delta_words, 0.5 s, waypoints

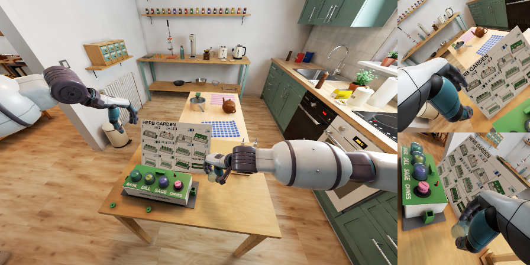R 71 581 361, 0 100 0, -57 0 82, 40, tips 21 26 153, 34 87 155, 9 86 155. L -329 369 485, 0 100 0, -32 0 -95, 52, tips 21 -22 153, 34 -94 155, 10 -94 155. Base. Camera 713, 0 65 76, 100 0 0

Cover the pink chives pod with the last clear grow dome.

R left 160 up 48 near 34 tipaway 0 close 15t501508499i499496499m500497499 L right 0 tipaway 0 open 1t500500500i500500500m500500500 B500500500
